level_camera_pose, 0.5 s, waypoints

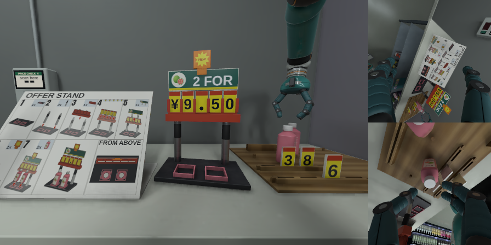R 420 19 488, -18 98 -13, 60 1 -80, 46, tips 0 -32 145, 12 31 147, -12 31 147. L -402 -192 -89, -15 75 65, -34 -66 67, 126, tips 0 75 145, 12 -74 147, -12 -74 147. Base. Head -46 6. Camera 223, 0 11 99, 100 0 0
R605505372482598487560501420046t500500500i500500500m500500500 L400452228485575565466434567126t500500500i500500500m500500500 B500500500 E500500

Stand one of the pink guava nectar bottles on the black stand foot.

R602517371483598486562500421046m500501500 E501500
